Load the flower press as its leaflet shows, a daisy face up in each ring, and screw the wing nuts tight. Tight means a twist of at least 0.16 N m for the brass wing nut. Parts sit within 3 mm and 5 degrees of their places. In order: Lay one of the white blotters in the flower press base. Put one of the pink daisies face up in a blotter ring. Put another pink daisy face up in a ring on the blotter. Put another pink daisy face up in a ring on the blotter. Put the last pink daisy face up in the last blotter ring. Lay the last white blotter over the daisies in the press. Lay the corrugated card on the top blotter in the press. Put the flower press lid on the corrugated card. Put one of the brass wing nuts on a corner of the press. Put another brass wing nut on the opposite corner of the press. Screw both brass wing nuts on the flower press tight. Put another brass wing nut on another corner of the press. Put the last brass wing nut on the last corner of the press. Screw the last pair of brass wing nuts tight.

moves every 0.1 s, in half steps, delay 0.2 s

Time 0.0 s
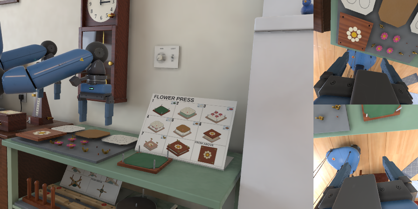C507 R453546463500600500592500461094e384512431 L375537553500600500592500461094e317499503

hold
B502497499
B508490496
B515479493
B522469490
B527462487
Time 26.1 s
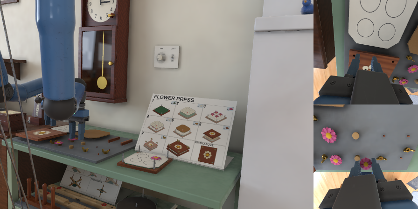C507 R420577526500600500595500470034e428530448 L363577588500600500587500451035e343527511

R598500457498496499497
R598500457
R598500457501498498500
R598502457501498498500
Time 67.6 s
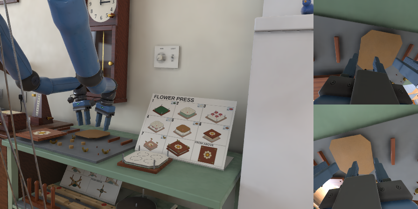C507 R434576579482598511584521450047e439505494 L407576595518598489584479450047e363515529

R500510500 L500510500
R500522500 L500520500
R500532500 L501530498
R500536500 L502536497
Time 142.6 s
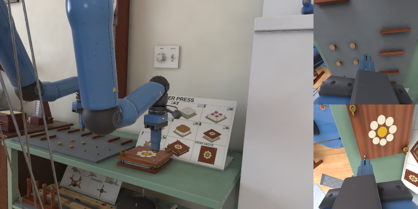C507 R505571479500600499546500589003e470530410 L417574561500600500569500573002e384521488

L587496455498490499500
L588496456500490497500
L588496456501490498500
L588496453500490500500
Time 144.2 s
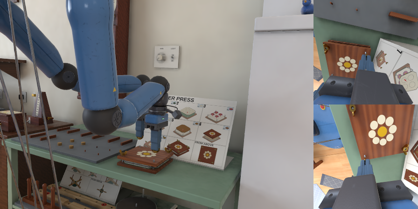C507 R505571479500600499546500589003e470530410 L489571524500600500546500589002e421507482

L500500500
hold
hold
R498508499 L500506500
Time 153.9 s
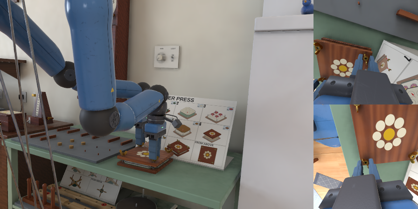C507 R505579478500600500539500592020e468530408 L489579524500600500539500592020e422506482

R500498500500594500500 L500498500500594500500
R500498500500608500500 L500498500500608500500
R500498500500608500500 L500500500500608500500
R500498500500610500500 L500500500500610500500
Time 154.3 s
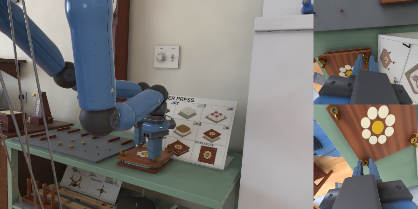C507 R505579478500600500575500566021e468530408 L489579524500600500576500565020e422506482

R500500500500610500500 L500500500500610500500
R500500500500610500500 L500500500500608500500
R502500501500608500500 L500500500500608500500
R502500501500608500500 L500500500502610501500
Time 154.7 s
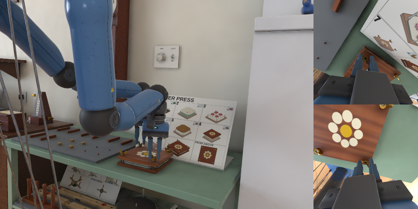C507 R505579478500600500599500488021e468530408 L489579524501600500599499488020e422506482

R502500501500610500500 L500500500502610501500
R500500500500610500500 L500500500500610500500
R500500500500610500500 L500500500500608500500
R500500500500610500500 L500500500502608501500
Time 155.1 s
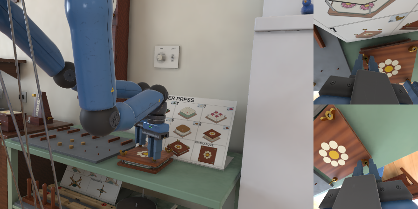C507 R505579478500600500549500413021e469530408 L489579524501600500549500413020e422506482

R500500500500608500500 L500500500502610501500
R500500500500608500500 L500500500500610500500
R501498498500600500500 L500498500500598500500
R501488498501546498500 L500488500500546500500
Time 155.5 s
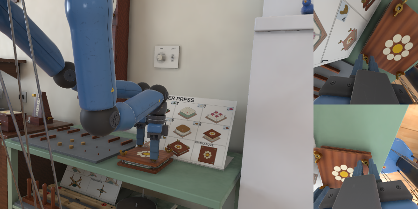C507 R504579479500600500478500402021e469530408 L489579524501600500478501403020e422506482

R500478500500486500500 L500478500500486500500
R498484499500438500500 L498482499500438500500
R498494499500408500500 L498494499500408500500
R500498500500398500500 L500500500500398500500
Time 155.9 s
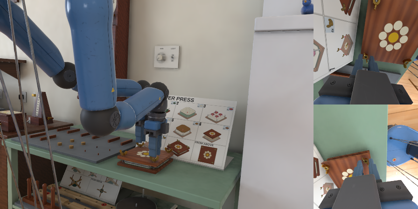C507 R505576479500600500461500408020e469530408 L489576524501600500461501408020e421507482

R502500501500396500500 L500500500500396500500
R500500500500396500500 L500498500500396500500
R500500500500396500500 L500498500500396500500
R498500499500396500500 L500498500498396499500
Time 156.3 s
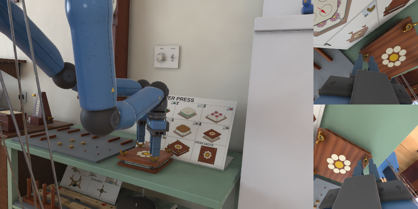C507 R505576478500600500536500407020e469530408 L489576524500600501536500407020e421507482

R500498500500396500500 L498500499498396499500
R500498500500396500500 L498500499500396500500
R500500500500396500500 L500500500500396500500
R500500500500396500500 L500500500500396500500
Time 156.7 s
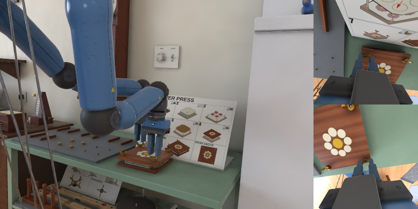C507 R505576478500600500592500461020e469530408 L489576524500600500592500461020e421507482

R500500500500396500500 L500500500500396500500
R500500500500396500500 L500498500500396500500
R500500500500394500500 L500498500498396499500
R500498500500396500500 L500500500500396497500
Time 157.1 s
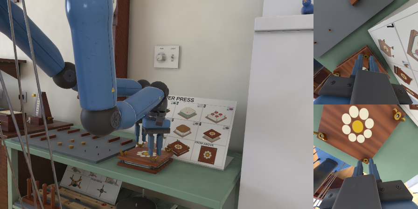C507 R505576478500600500592500539020e469530409 L489576524500600500592500539020e421507482

R498500499500404500500 L500502500500402500500
R498512499501440498500 L500512500500440500500
R500522500501486498500 L500520500500488500500
R500516500500544500500 L498516499500544500500
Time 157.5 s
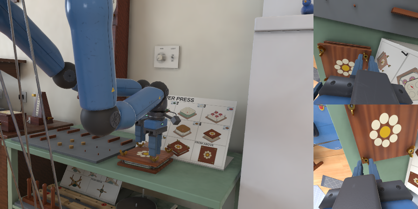C507 R505576478500600500543500590020e469530409 L489576524500600500543500590020e421507482

R500504500500588500500 L500504500500588500500
R500500500500606500500 L500500500500606500500
R498498499500608500500 L500500500500608500500
R500498500500610500500 L500500500500608500500
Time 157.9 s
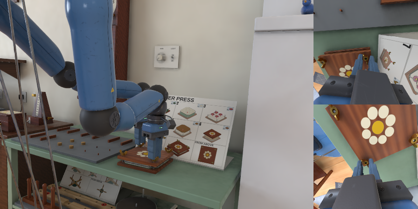C507 R505579479500600500575500566021e468530408 L489579524500600500576500565020e422506482

R500500500500610500500 L500500500500610500500
R500500500500610500500 L500500500500610500500
R500500500500610500500 L500500500500610500500
R500500500500608500500 L498500499500608500500
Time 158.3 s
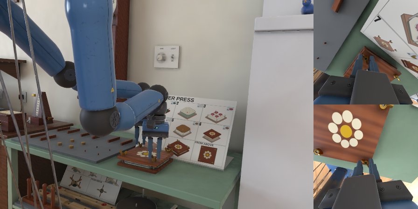C507 R505579478500600500599500488021e469530408 L489579524500600500599500488020e422506483

R500500500500608500500 L498500499500608500500
R500500500500610500500 L498500499500610500500
R500500500501610498500 L498500499502610501500
R501500498501610498500 L500500500502610501500
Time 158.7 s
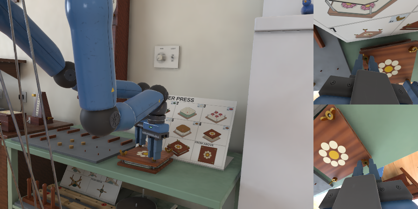C507 R505579479500600499558500419021e469530408 L489579524500600500558500418020e422506483

R501500498500608500500 L500500500500610500500
R500500500500608500500 L500498500500608500500
R500500500500602500500 L500498500500600500500
R500500500500564500500 L500500500500564500500
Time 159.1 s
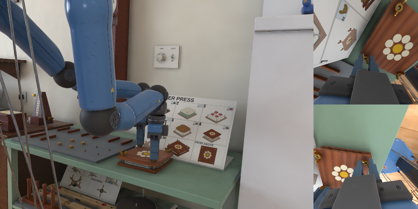C507 R505579479500600500479500402021e468530408 L489579524500600500478500402020e422506482

R500500500500522500500
hold
hold
R498486499500482500500 L500486500500484500500
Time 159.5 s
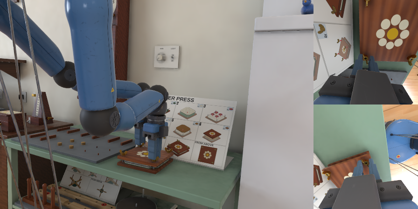C507 R505579479500600500443500418021e469530408 L489579524500600500443500418020e422506482

R498476499500462500500 L500476500500462500500
R500482500500434500500 L500482500500434500500
R500494500500410500500 L500494500500410500500
R500500500500398500500 L500498500500398500500
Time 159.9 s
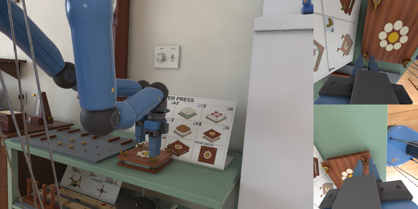C507 R505576478500600500461500408020e469530408 L489576524500600500461500408020e421506482

R500500500500396500500 L500498500500396500500
R500500500500396500500 L498500499500396500500
R500498500500396500500 L498500499500396500500
R500498500500396500500 L500500500500396500500
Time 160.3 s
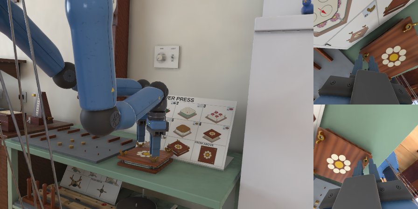C507 R505576478500600500536500407020e469530408 L489576524500600500536500407020e421507482

R500500500500396500500 L500498500500396500500
R500500500500396500500 L500498500500396500500
R500500500500396500500 L500500500500396500500
R500500500500396500500 L500500500500396497500
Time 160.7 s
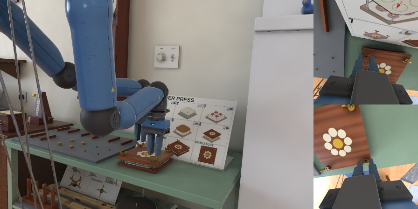C507 R505576479500600500592500461020e469530408 L489576524500600500592500461020e421507482

R500500500500396500500 L500500500500396497500
R498498499500396500500 L500500500500396500500
R498498499500396500500 L500498500500396500500
R500500500500396500500 L501498498500396500500
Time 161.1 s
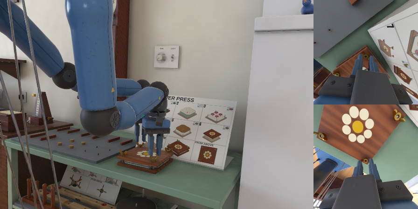C507 R505576479500600500592500539020e469530408 L489576524501600500592499539020e421507482

R500502500500402500500 L498502499500402500500
R500512500500440500500 L500512500500440500500
R500520500500488500500 L500520500500488500500
R500514500500544500500 L500514500500544500500
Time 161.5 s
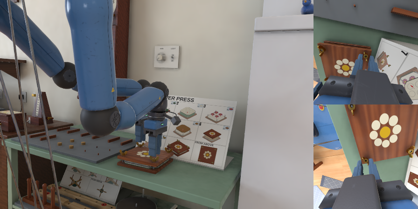C507 R505576479500600500542500591020e469530408 L489576524500600500543500590020e421507482

R500504500501588498500 L500506500500588500500
R500500497500606500500 L500500500500606500500
R500500500500608500500 L500500500500608500500
R500500500500608500500 L500500500500608500500
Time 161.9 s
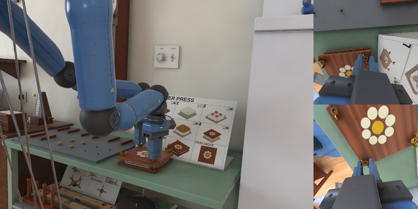C507 R505579479500600500575500566021e468530408 L489579524500600500576500565020e422506482

R500500500500610500500 L500500500500610500500
R500500500500610500500 L500500500500610500500
R500500500500610500500 L500500500500610500500
R500500500500610500500 L498500499500610500500
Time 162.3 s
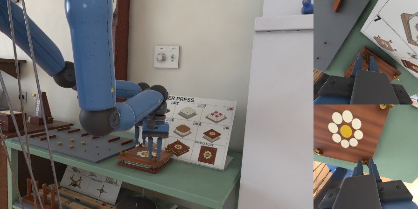C507 R505579478500600500599500488021e468530408 L489579524500600500599500488020e422506482

R500500500500608500500 L498500499500608500500
R500500500500608500500 L500500500502608501500
R500500500500610500500 L500500500502610501500
R500500500500610500500 L500500500500610500500
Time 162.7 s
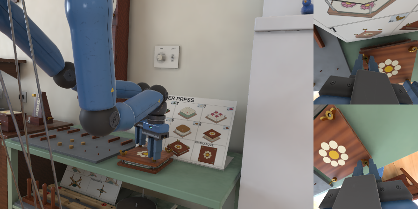C507 R505579478500600500558500419021e468530408 L489579524501600500558500418020e422506482

R500500500500610500500 L500500500500610500500
R500500500500610500500 L500500500502608501500
R501498498500598500500 L500498500502598501500
R501488498500546500500 L500486500500548500500
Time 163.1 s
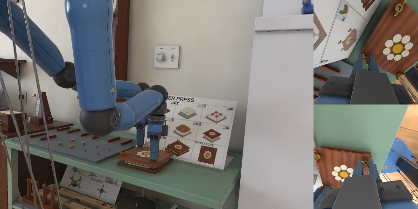C507 R504579478500600500478500402021e468530408 L489579524501600500478500402020e422506482

R500478500500486500500 L500478500500486500500
R500482500501438498500 L498484499500438500500
R498494499500408500500 L498494499500408500500
R500500500500398500500 L500498500500398500500
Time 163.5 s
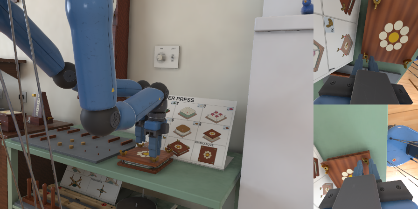C507 R505576479500600500461500408020e469530408 L489576524501600500461501408020e421507482

R502500501500396500500 L500498500500396500500
R500500500500396500500 L500500500498396499500
R498500499500396500500 L500500500498396499500
R498500499500396500500 L500500500500396500500
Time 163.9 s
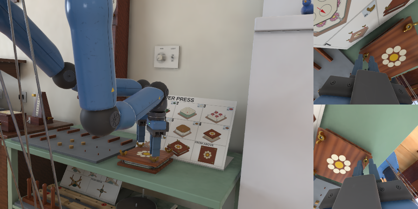C507 R505576478500600500537500407020e469530408 L489576524500600501536500407020e421507482

R500498500500396500500 L500498500500396500500
R500498500500396500500 L500498500500396500500
R500500500500396500500 L500500500500396500500
R500500500500396500500 L500500500500396500500
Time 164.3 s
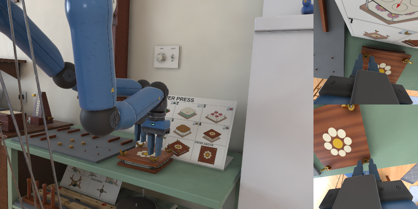C507 R505576478500600500592500461020e469530408 L489576524500600500592500461020e421507482

R500500500500396500500 L498500499498396499500
R500500500500396500500 L498500499498396499500
R500500500500396500500 L500500500500396500500
R500498500500396500500 L500498500500396500500
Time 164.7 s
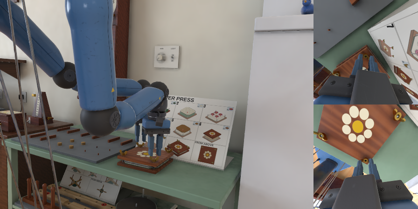C507 R505576478500600500592500539020e469530408 L489576524500600500592500539020e421507482

R500500500501402498500 L500500500500402500500
R500512500501440498500 L500512500500440500500
R498522499500480500500 L500520500500480500500
R498516499 L500514500
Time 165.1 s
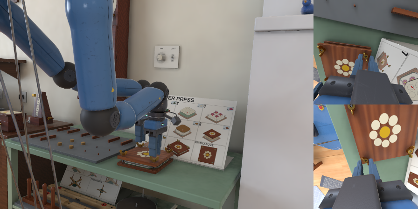C507 R505577479500600500540500592020e469530408 L489577524500600500541500591020e422506482

hold
L498500499
hold
R500498500500508500500 L500500500501508498500
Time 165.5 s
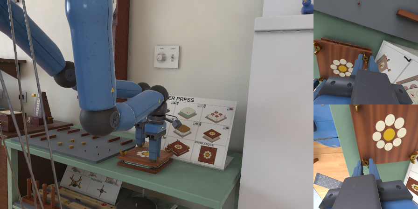C507 R505579478500600500539500592020e468530408 L489579524500600500539500592020e422506483

R500498500500546500500 L502500501501546498500
R500498500500588500500 L500502500500588500500
R500498500500606500500 L500500500502606501500
R500498500500608500500 L500500500502608501500
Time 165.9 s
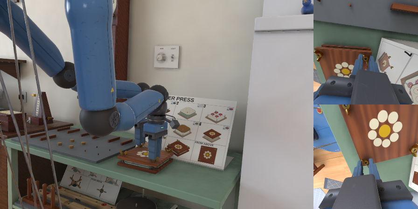C507 R505579478500600500560500580021e468530408 L489579524501600500561499580020e421506482

R500500500500608500500 L500500500500608500500
R500500500500610500500 L501500498500610500500
R500500500500610500500 L501500498500610500500
R500500500500610500500 L498500499499610502500
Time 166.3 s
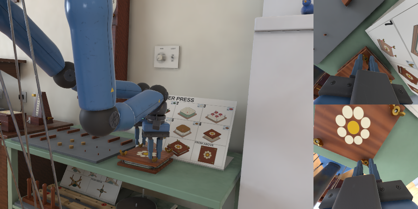C507 R505579478500600500600500509021e468530408 L489579524501600500600499509020e422506482

R500500500500608500500 L498500499502608501500
R500500500500608500500 L498500499502608501500
R500500500500610500500 L500500500500610500500
R500500500500610500500 L500498500500610500500
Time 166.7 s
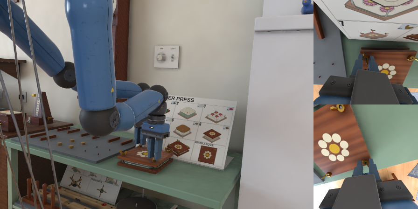C507 R505579478500600500574500433021e468530408 L489579524501600501574500432020e422506482

R500500500500610500500 L500498500500610500500
R500500500500610500500 L500500500502610501500
R500500500500608500500 L500500500502608501500
R500498500500598500500 L500498500500598500500
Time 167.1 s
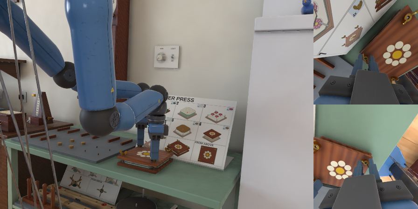C507 R504579478500600500499500400021e468530408 L489579524501600500498500400020e422506482

R500488500500548500500 L500488500500546500500
R500478500501486498500 L500478500500486500500
R500482500501438498500 L500482500500438500500
R500494497500408500500 L498494499500408500500
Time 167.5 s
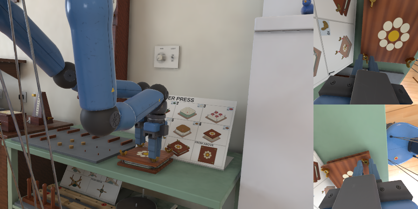C507 R505577479500600500451500413020e469530408 L489578524501600500451501413020e421506482

R500498500499398502500 L500500500500398500500
R500500500500396500500 L500500500500396500500
R500500500500396500500 L500498500500396500500
R500500500500396500500 L500500500498396499500
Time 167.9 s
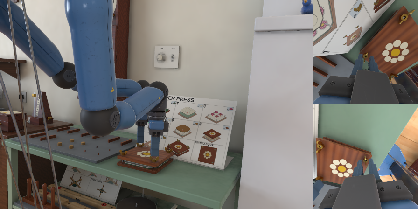C507 R505576478500600500517500401020e469530408 L489576524500600501517500402020e421507482

R500500500500396500500 L500500500498396499500
R500500500500396500500 L500498500500396500500
R500500500500396500500 L500498500500396500500
R500498500500396500500 L500500500500396500500
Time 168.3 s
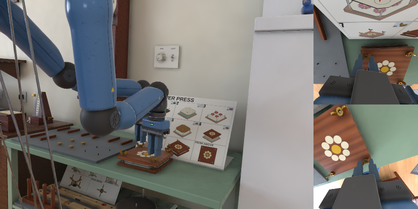C507 R505576478500600500583500444020e469530408 L489576524500600500583500444020e421507482

R498498499500396500500 L498500499500396500500
R500500500500396500500 L500500500500396500500
R500500500500396500500 L500500500500396500500
R500498500500396500500 L500498500501396498500
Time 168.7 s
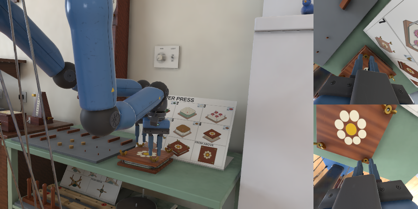C507 R505576478500600500598500520020e469530408 L489576524500600500598500520020e421507482

R500498500500396500500 L500498500501396498500
R500502500501402498500 L498502499498404499500
R498512499501440498500 L500512500498440499500
R498520499500488500500 L500520500500486500500
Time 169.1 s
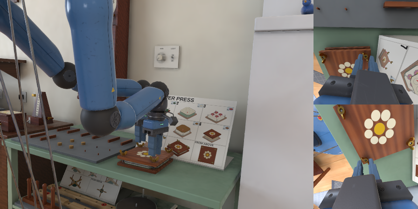C507 R505576479500600500555500584020e469530409 L489576524500600501555499584020e421507482

R500516500500544500500 L500514500500544500500
R500506500500588500500 L500506500500588500500
R500500500500606500500 L500500500500606500500
R500500500500608500500 L500500500500610500500
